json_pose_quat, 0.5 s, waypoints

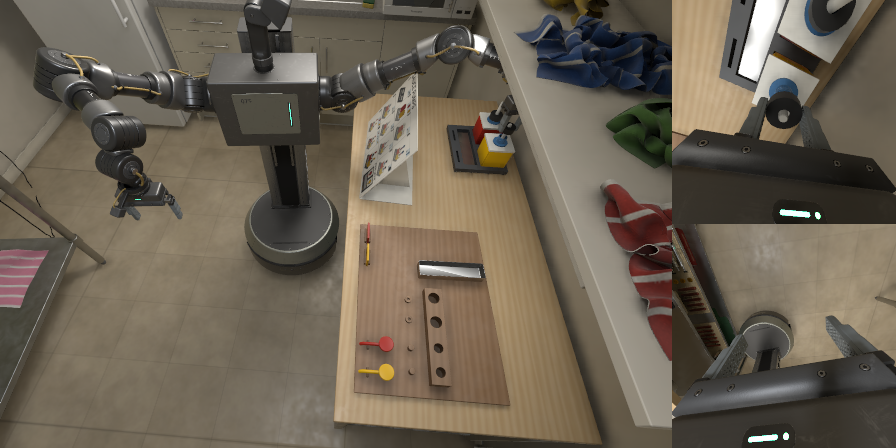R 511 -300 154, 0 0 -100, 0 -100 0, 110. L 190 843 180, 0 0 -100, -10 99 0, 45. Base. Camera 1076 177 949, -54 4 -84, 5 100 2
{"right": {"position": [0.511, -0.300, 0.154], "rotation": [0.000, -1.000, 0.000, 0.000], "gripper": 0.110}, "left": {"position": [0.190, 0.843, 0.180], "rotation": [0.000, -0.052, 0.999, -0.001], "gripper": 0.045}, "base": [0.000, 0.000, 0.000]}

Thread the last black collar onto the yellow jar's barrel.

{"right": {"position": [0.512, -0.300, 0.154]}, "left": {"position": [0.190, 0.842, 0.166], "gripper": 0.036}}
